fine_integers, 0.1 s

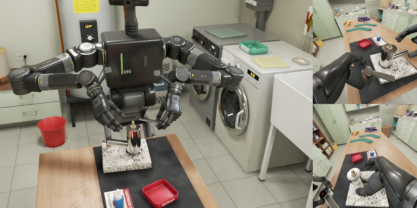R 452 -141 174, 25 66 -71, 93 -36 -1, 75, tips 15 2 124, 24 92 126, 6 92 125, -10 40 67, -21 39 60. L 430 24 128, -1 -50 -87, -100 3 0, 33, tips 16 -22 124, 24 -70 126, 6 -68 125, -10 -43 56, -22 -42 51. Base. Camera 1572 -306 850, -85 24 -47, 27 96 0
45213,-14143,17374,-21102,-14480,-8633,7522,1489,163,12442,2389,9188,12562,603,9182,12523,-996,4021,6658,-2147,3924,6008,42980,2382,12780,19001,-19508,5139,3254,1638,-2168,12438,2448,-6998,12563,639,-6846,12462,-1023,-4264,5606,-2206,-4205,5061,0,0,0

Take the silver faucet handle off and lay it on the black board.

46135,-13376,17914,-21240,-14303,-8714,7546,1495,149,12444,2386,9206,12561,533,9207,12528,-999,4022,6664,-2123,3926,6016,42336,3926,8053,18241,-20088,4934,1704,1785,-4028,12026,2182,-5805,12255,659,-6302,12273,-1058,-4212,5590,-2169,-4205,5049,-3,-4,2
